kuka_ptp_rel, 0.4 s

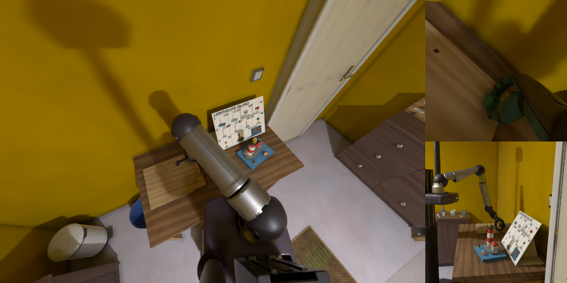R joints -41 74 -9 94 -4 -25 16, 497 298 841, 0 0 -100, 87 50 0, 31, tips 15 22 124, 24 68 125, 6 69 125, -10 40 61, -21 40 56. Torso joints 879. Base. Camera 14 153 1752, 56 -3 -83, -5 -100 0

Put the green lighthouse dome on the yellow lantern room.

PTP_REL {A1 7.26, A2 -11.26, A3 0.32, A4 11.92, A5 -5.23, A6 -1.88, A7 0.49}
GRIP(16.4)
SET_ring({ring_x 0.1, ring_y 0.0, ring_z -2.2})
SET_little({little_x -0.2, little_y 0.0, little_z -2.5})
